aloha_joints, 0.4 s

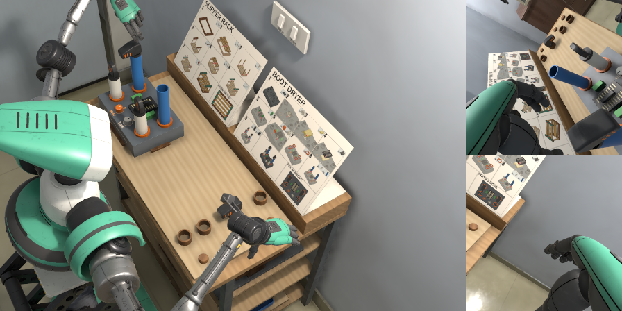R joints 57 105 -21 115 99 -74 20, 431 -411 1105, 0 0 -100, 100 0 0, 96, tips 15 -12 123, 21 106 124, 4 106 125, -13 107 122, -28 104 102. L joints 119 63 -73 39 113 -114 -105, 504 523 1129, 32 -1 -95, 3 100 0, 63, tips 15 -8 124, 24 -85 126, 7 -86 126, -10 -41 64, -22 -40 56. Torso joints 203. Base. Camera -104 -943 2378, 38 51 -77, 84 -54 5
[2.072, 1.092, -1.266, 0.683, 1.978, -1.994, -1.828, 0.65, 0.015, -0.008, 0.124, 0.024, -0.085, 0.126, 0.007, -0.086, 0.126, -0.010, -0.041, 0.064, -0.022, -0.040, 0.056, 1.002, 1.836, -0.372, 2.011, 1.734, -1.300, 0.344, 1.00, 0.015, -0.012, 0.123, 0.021, 0.106, 0.124, 0.004, 0.106, 0.125, -0.013, 0.107, 0.122, -0.028, 0.104, 0.102, 0.203, 0.000, 0.000, 0.000]

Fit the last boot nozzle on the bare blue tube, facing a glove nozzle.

[2.156, 1.091, -1.330, 0.951, 2.101, -1.928, -1.521, 0.66, 0.015, -0.008, 0.125, 0.024, -0.085, 0.126, 0.007, -0.086, 0.126, -0.010, -0.041, 0.066, -0.022, -0.040, 0.059, 1.002, 1.834, -0.370, 2.010, 1.734, -1.303, 0.344, 1.00, 0.015, -0.012, 0.123, 0.021, 0.106, 0.124, 0.004, 0.106, 0.125, -0.013, 0.107, 0.122, -0.028, 0.104, 0.102, 0.202, 0.000, 0.000, 0.000]
